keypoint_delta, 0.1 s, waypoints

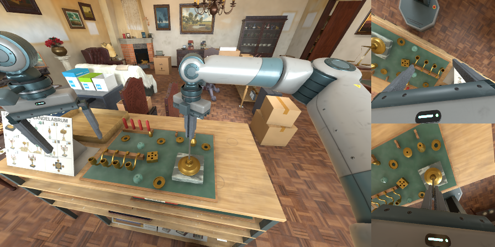R 18 346 378, 0 100 0, 77 0 -64, 7. L -366 296 292, 0 100 0, -89 0 -46, 128. Base. Camera 1444, 0 60 80, 100 0 0

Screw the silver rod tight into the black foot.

R499499500525501502479500496 L500500499499501502499500501 B500500500
